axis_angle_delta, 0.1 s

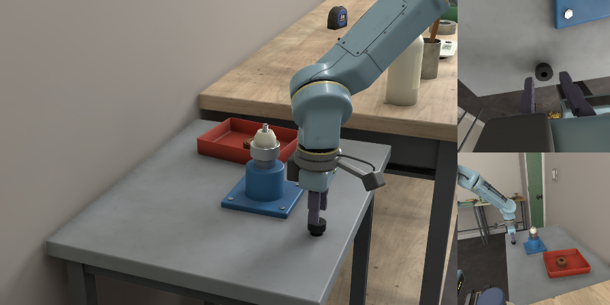R 491 300 44, 1 -1 -100, 1 -100 1, 38. Camera 262 1191 555, 35 -84 -41, -92 -38 -1

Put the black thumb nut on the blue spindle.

position: 0.0 0.0 -0.7; rotation: 0.00 0.00 -1.00 0.5
